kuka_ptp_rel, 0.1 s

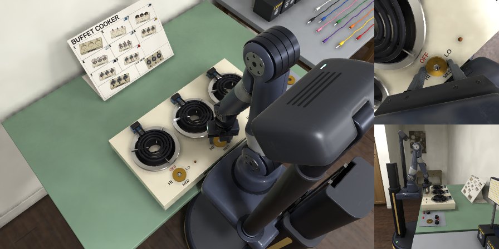R joints 4 20 140 1 19 31, 242 -12 88, 1 0 -100, -59 -81 -1, 58. Torso joints 530. Base. Camera -62 429 1118, 37 -33 -87, -66 -75 0

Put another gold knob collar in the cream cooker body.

GRIP(62.5)
